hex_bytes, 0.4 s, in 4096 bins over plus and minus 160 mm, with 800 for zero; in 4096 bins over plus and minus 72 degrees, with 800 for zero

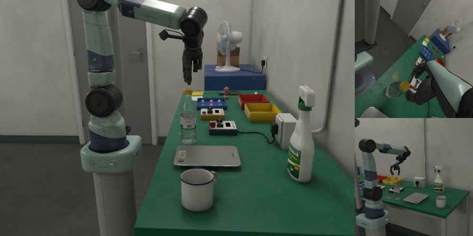R 38 182 1118, 1 100 -1, -3 1 100, 47, tips 15 16 124, 23 78 125, 6 78 126, -10 41 66, -21 39 59. Camera 435, -1 29 96, 100 3 0

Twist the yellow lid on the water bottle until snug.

80C80379E808805535828800800800800800800800800800800800800800800800
